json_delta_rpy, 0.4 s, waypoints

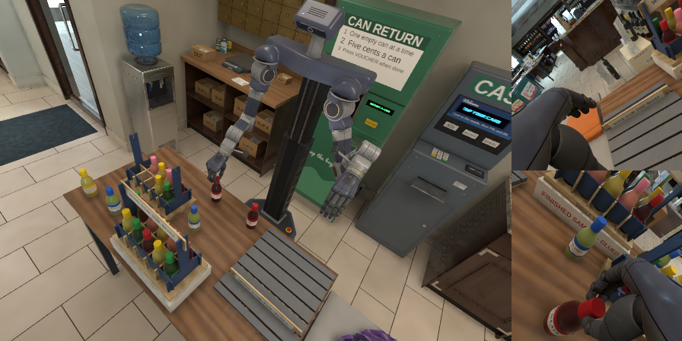R 486 -98 138, 0 0 -100, 100 1 0, 19, tips 15 28 124, 25 62 125, 6 62 126, -10 40 60, -21 40 55. L 424 410 347, 24 1 -97, -97 -4 -24, 96, tips 15 12 123, 21 -106 124, 4 -106 125, -13 -107 122, -28 -104 102. Base. Camera 1110 487 1013, -63 -38 -67, -63 76 15

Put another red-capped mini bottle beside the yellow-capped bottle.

{"right": {"position": {"x": -0.3, "y": 0.5, "z": 50.6}, "rotation": {"roll": 0.0, "pitch": -0.1, "yaw": 0.0}, "grip": 0.05, "thumb": {"thumb_x": 1.9, "thumb_y": 20.1, "thumb_z": -6.6}, "index": {"index_x": -2.6, "index_y": -10.9, "index_z": -3.8}, "middle": {"middle_x": -0.7, "middle_y": -11.7, "middle_z": -4.4}, "ring": {"ring_x": 0.0, "ring_y": 1.0, "ring_z": -2.4}, "little": {"little_x": 0.0, "little_y": 1.1, "little_z": -2.4}}, "left": {"position": {"x": -0.2, "y": -0.1, "z": 0.1}}, "base": {"forward": 0.1, "left": 0.0, "turn_left": 0.0}}
